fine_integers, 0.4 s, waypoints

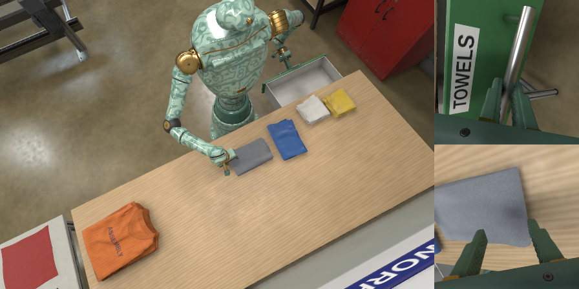R 483 -231 902, 0 34 -94, 1 -94 -34, 55. L 7 457 704, 87 0 -50, -50 -1 -87, 14. Base. Camera 860 -366 2189, -36 7 -93, 42 90 -9
48322,-23087,90177,-27984,-201,-39,5531,654,45713,70413,-15891,15755,-9172,1365,0,0,0

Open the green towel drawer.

48294,-23063,90162,-27923,-145,-23,5531,-549,45630,70292,-16006,15867,-9134,672,3,-25,-3
